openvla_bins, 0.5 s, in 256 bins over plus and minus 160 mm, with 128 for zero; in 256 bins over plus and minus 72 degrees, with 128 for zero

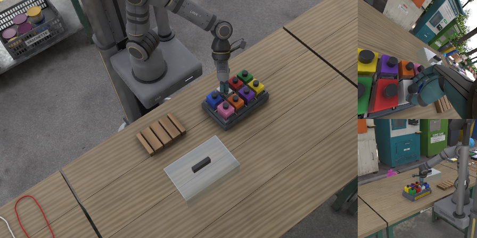R 167 -117 1438, 10 51 85, -9 86 -51, 30, tips 13 18 105, 20 61 105, 5 61 105. Base. Camera 1285, -10 -51 -85

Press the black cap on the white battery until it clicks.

126 120 115 128 128 128 101 128 128 128 128 128 128 128 128 128 128 128 128
